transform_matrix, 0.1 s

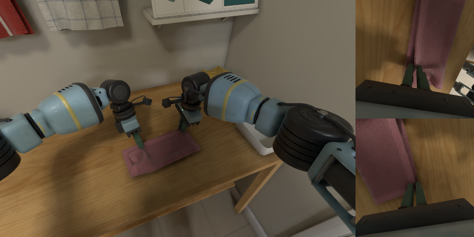R 639 -18 25, 4 19 -98, 90 41 12, 8. L 559 136 27, -23 -25 -94, -86 -39 32, 11. Base. Head 0 45. Camera 192 0 521, 71 0 -71, 0 -100 0
right matrix: -0.425 0.904 0.039 0.639 0.892 0.411 0.188 -0.018 0.154 0.115 -0.981 0.025; gripper: 0.008
left matrix: 0.449 -0.863 -0.231 0.559 -0.885 -0.394 -0.250 0.136 0.125 0.317 -0.940 0.027; gripper: 0.011
base: 0.000 0.000 0.000
head: -0.001 0.784

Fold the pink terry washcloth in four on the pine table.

right matrix: -0.428 0.902 0.057 0.642 0.890 0.410 0.197 -0.018 0.154 0.135 -0.979 0.024; gripper: 0.015
left matrix: 0.449 -0.863 -0.231 0.562 -0.885 -0.394 -0.250 0.137 0.125 0.317 -0.940 0.027; gripper: 0.015
